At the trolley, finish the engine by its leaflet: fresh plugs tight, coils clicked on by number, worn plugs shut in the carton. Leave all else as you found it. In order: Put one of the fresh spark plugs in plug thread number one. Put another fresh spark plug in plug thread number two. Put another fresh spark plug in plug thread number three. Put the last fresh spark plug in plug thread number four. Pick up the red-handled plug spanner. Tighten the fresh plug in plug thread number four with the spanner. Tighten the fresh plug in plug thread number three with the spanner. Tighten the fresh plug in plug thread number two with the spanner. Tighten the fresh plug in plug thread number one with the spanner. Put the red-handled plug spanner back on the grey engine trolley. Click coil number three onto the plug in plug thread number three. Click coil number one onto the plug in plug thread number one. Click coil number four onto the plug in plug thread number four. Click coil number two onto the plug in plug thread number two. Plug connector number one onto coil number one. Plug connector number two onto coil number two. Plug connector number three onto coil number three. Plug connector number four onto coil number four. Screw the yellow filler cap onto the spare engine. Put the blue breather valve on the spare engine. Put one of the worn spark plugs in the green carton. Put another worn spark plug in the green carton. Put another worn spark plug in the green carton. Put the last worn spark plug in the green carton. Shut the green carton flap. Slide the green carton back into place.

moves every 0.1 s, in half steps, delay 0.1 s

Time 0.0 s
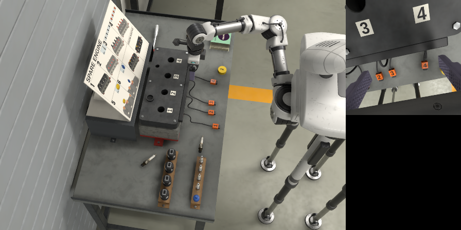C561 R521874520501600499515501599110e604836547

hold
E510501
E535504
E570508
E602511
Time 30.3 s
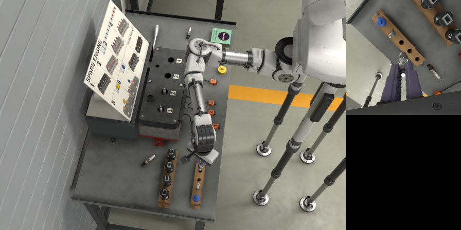C561 R525868407501600499422501562009e521814498

R472466596e518488587
R468484604e522502599
R467490606e527504595
R467494606e531508595
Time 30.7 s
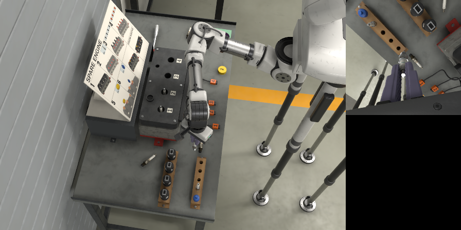C561 R518859429501600499422501562009e526812521

R469492605e535510589
R469492605e540508585
R469492605
R467492606
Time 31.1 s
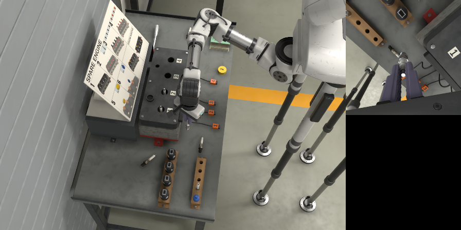C561 R512858448501600499422501562009e532813535

R467494606e550504571
R467492606502500499500e559478568
R470492607e562476562
R470492607e554492553
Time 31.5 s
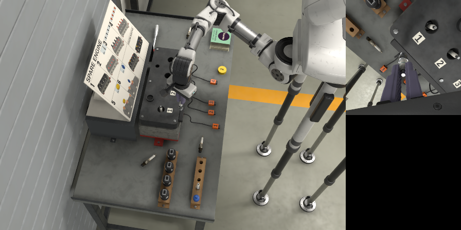C561 R505856472501600499422502562009e546812554

R467494606e547508546
R467492606e546510543
R469492605e550490537
R469492605e552474532
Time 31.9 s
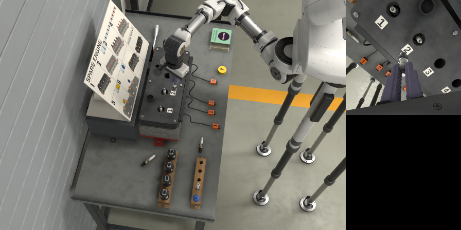C561 R499855492501600499422502562009e554814561

R469498601e544484526
R477520575
R485538546
R494532519
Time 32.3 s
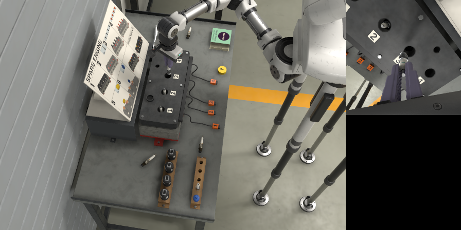C561 R493855511501600498422502562009e562812567

hold
hold
R500500500
R500504500
